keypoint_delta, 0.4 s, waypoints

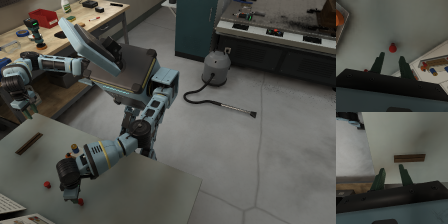R -721 821 797, 0 100 1, -23 1 -97, 37. L -384 906 389, -13 99 -2, 12 0 -99, 40. Base. Camera 994, 1 71 71, 100 -1 0

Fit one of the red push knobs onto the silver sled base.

R500500500 L499552501500500496500502496 B500500500
